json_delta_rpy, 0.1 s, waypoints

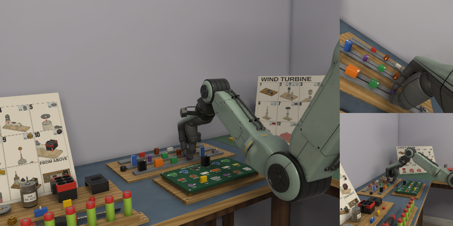R 641 -334 790, 7 -3 -100, 85 -52 8, 1, tips 20 42 149, 22 71 151, 8 52 90, -13 48 79. Base. Camera 130 513 1104, 56 -81 -18, -83 -56 -4

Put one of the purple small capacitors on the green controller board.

{"arm": {"position": {"x": 0.5, "y": -0.4, "z": 0.7}, "rotation": {"roll": 0.3, "pitch": 0.4, "yaw": 0.3}, "grip": 0.00, "thumb": {"thumb_x": 0.0, "thumb_y": 3.2, "thumb_z": -0.3}, "index": {"index_x": 0.4, "index_y": -3.0, "index_z": -0.4}, "middle": {"middle_x": 0.0, "middle_y": 0.5, "middle_z": -0.4}, "ring": {"ring_x": 0.0, "ring_y": 0.0, "ring_z": -0.6}}}
